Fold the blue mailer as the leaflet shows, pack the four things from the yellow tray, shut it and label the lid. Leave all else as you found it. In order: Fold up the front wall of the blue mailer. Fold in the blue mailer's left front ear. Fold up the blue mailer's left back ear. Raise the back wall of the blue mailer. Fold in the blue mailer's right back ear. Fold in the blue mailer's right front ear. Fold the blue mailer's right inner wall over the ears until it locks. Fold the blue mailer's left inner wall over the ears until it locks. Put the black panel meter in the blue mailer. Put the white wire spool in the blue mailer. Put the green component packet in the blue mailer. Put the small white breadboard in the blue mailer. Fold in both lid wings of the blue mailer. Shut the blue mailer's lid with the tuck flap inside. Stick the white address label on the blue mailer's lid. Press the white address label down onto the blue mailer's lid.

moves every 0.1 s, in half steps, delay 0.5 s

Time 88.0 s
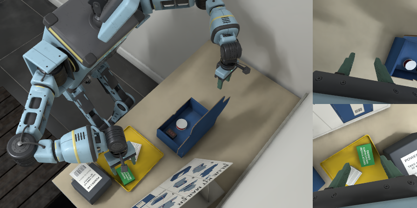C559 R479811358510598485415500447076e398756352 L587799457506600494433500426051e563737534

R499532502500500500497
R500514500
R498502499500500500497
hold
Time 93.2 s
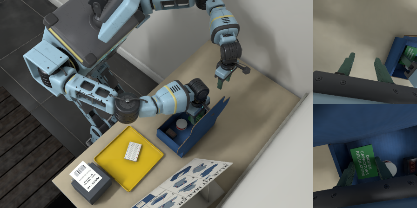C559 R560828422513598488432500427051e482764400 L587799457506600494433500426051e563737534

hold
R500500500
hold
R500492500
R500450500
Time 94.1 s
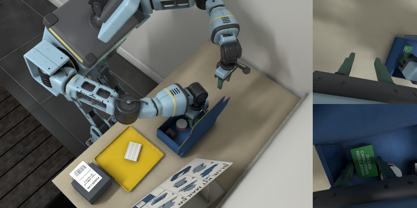C559 R560829422513598488432500426060e482765400 L587799457506600494433500426051e563737534

R406486453502482501500
R394506444501480503500
R392508446499480502500
R392510446499480502500
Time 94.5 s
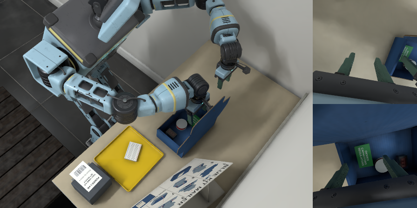C559 R554807420514598488435500424108e479754393 L587799457506600494433500426051e563737534

R392510446499480502500
R390510445499480502500
R390510445502480501500
R392510446502480501500
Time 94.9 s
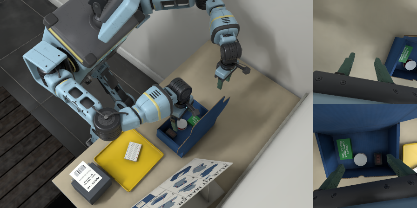C559 R535807410515598490445500416108e462753372 L587799457506600494433500426051e563737534

R392510446499480502500e378500462
R391510448499480502500e376498474
R399508450499482502500
R436506470499488502500
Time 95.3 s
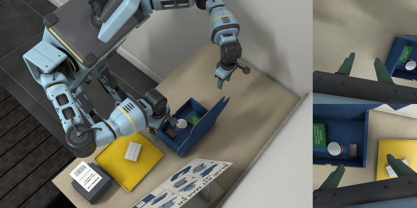C559 R509809396517598493460501408108e439754358 L587799457506600494433500426051e563737534

R478504490
hold
hold
hold
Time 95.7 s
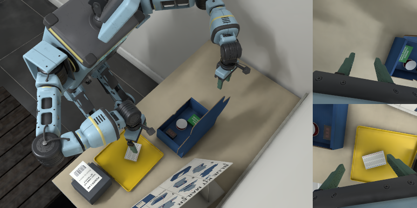C559 R489811386517598495472500404108e412755352 L587799457506600494433500426051e563737534

hold
R499538497
R499574496500498500500
R498580495
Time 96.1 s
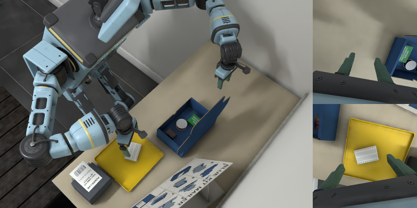C559 R486811385517598495474500403108e408755351 L588800457506600494433500426051e563737534

R499564497
R498554499
R500544500500500500496
R500526500
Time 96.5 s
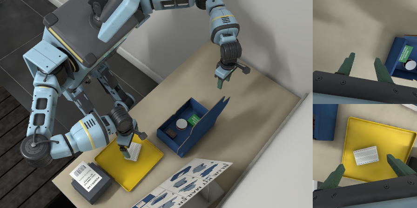C559 R486821385517599496475500403108e408759352 L587799457506600494433500426051e563737534

R500510500500500500496
R500500500500500500496
R499500502500500500496
R500498500500500500496e501492498
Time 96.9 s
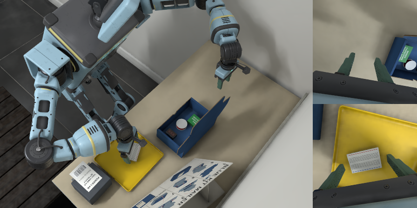C559 R486832384517599496475500403104e409764352 L587799457506600494433500426051e563737534

R500500500500500500496
R500498500500500500496
R500500500500500500496
R500500500500500500496
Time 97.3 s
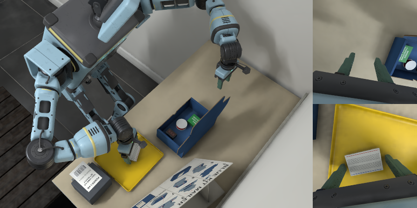C559 R486832385517599496475500403098e409765352 L587799457506600494433500426051e563737534

R500500500500500500496
R500500500500500500496
R498500499500500500496
R498500499500500500496
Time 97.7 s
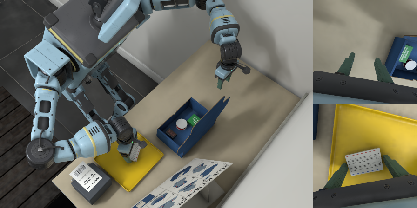C559 R486832384517598496475500403088e409764352 L587799457506600494433500426051e563737534

hold
R500500500500500500496
hold
R500500500500500500505
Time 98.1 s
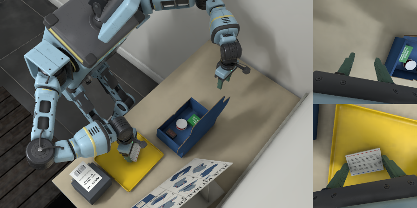C559 R485832384517598496475500403084e409764352 L587799457506600494433500426051e563737534

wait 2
R502446501
R504394501
R521378507500504500500
R544394513500508500500e548452502
R581434524500518500500e592464510
R608472531500526500500e620482520
R621496535500528500500e631494532
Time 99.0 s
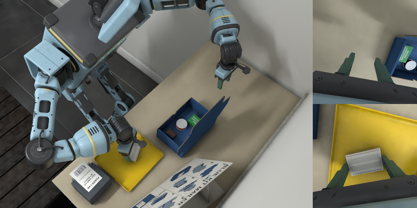C559 R486825384517598496475500403083e408760351 L587799457506600494433500426051e563737534

R623500536500528500500
R623498536501528498500
R621502535501528498500
R622502534499528497500
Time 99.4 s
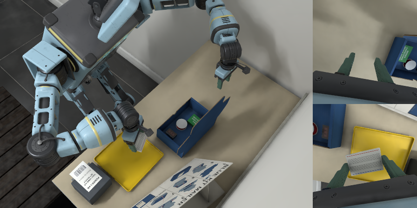C559 R501806389516599494463500407083e426752354 L587799457506600494433500426051e563737534

R617510534499528497500
R586542526499520497500
R549576513499510497500
R521594501501504498500
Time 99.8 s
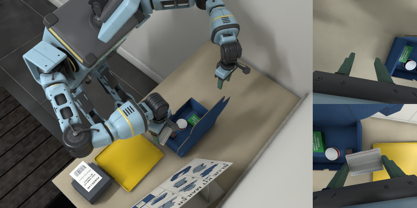C559 R527806397514599491445500417083e452752365 L587799457506600494433500426051e563737534

R505596498
R500580500
R500558500
R501530498
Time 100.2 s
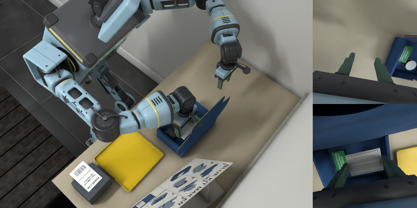C559 R545812403512599488433500426083e468757379 L588799457506600494433500426051e563737534

hold
R498500499
hold
R500500500500500500510
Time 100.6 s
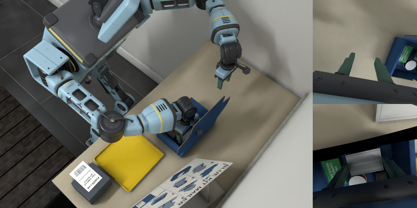C559 R547830403513599489433501426083e469766380 L587799457506600494433500426051e563737534

R500500500500500500509
hold
hold
R499492502 L498496499500504500500
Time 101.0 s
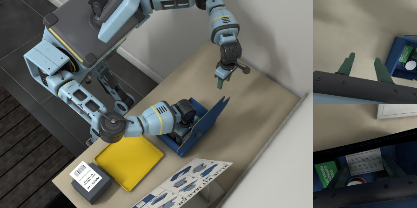C559 R547832403513599489433501426083e469766380 L587799457506600494433500426051e563737534

R493452508 L494478494496528499500
R485406514500500500496 L490458486494554500500
R476386515500502500500 L486448485494566500500
R471390511502510501496 L486448485492570497500
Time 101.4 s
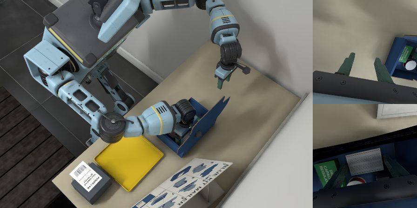C559 R547832403513599489433500426092e469766380 L587799457506600494433500426051e563737534

R465404496508538501500 L487450483492570497500e497490503
R460420482515566501496e471458473 L488452481494568500500e497486490
R454430474519578500500 L488456473494568500500e496490480
R452428469521582501496 L491460465492570499500
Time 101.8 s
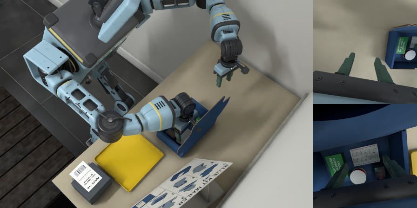C559 R543813405513598489431501427084e467758377 L585791454503599488409498458051e562736535

R452432469521582501500 L492470455492570497500
R454432467519582500496 L497478446492568497500
R463436460519582500500 L502486439494564498500
R480440447519580500496 L509494437494558498500
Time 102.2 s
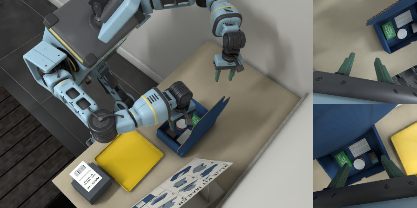C559 R535797402510599493409506460080e461749372 L583781450497598483400497502051e562734533

R508456427518576502500 L519506439496542499500e477504414
R532472414516570501496 L527514446496524499500
R546496421510546501500 L520510467498510499500
R547512442504522499496 L508506488
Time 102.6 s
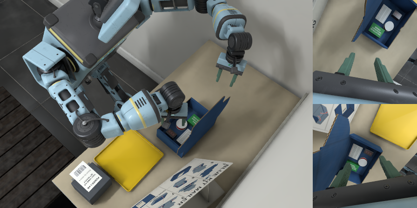C559 R526782395509600502403508521072e451744365 L582776439489597481413500550051e561735521

R531514471
R511506491498502499496
hold
R500500500498498499496
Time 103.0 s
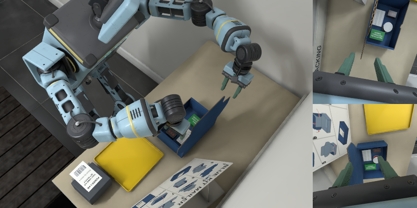C559 R531776378510599509424502565064e451742365 L586778428485597481426502568051e556737505

hold
R502500501500500500500
hold
hold
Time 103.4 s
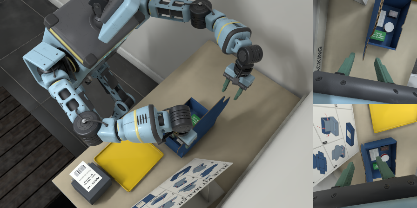C559 R535777374511599509427502568056e454743367 L586778428485597481426502567051e556737504

hold
R500502500500500500497 L500498500
hold
hold
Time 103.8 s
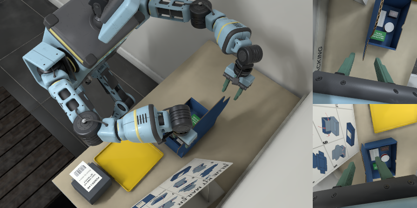C559 R535777374511599509426502568052e454742367 L586778428485597481426502567051e556737504

L500500500
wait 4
R505526498502500501500 L493526496502502501500
R508550496503500503500 L486550493503502503500
R509556499 L486554491
R508542503 L492540493
R503526503 L495526496
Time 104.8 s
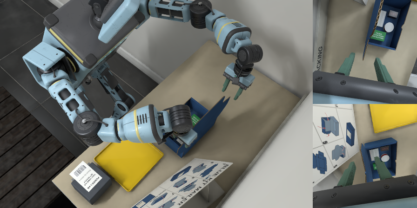C559 R535778374511599509426502568049e454743367 L586778428485597481426502567051e556737504

R499516502e494500498 L497516497
R500508500 L499508497
hold
hold
